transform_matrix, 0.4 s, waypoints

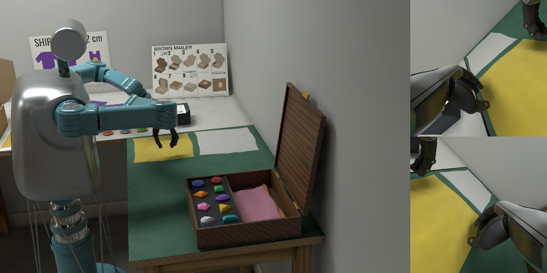R 436 21 59, 4 -1 -100, 98 -17 4, 31, tips 15 24 125, 21 70 126, 4 70 125. L 471 211 60, 4 -1 -100, -98 17 -4, 31, tips 15 -24 125, 21 -70 126, 4 -70 126. Base. Camera 35 -1761 899, 28 87 -41, 94 -33 -5
right matrix: 0.171 0.984 0.042 0.436 0.985 -0.171 -0.007 0.021 0.001 0.043 -0.999 0.059; gripper: 0.031; thumb: 0.015 0.024 0.125; index: 0.021 0.070 0.126; middle: 0.004 0.070 0.125
left matrix: -0.173 -0.984 0.043 0.471 -0.985 0.173 -0.007 0.211 0.000 -0.043 -0.999 0.060; gripper: 0.031; thumb: 0.015 -0.024 0.125; index: 0.021 -0.070 0.126; middle: 0.004 -0.070 0.126
base: 0.000 0.000 0.000

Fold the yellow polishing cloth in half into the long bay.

right matrix: 0.171 0.984 0.046 0.432 0.985 -0.171 -0.007 0.020 0.001 0.047 -0.999 0.012; thumb: 0.015 0.024 0.124; index: 0.021 0.070 0.125; middle: 0.004 0.069 0.125
left matrix: -0.173 -0.984 0.034 0.466 -0.985 0.173 -0.006 0.209 0.000 -0.035 -0.999 0.013; middle: 0.004 -0.069 0.126
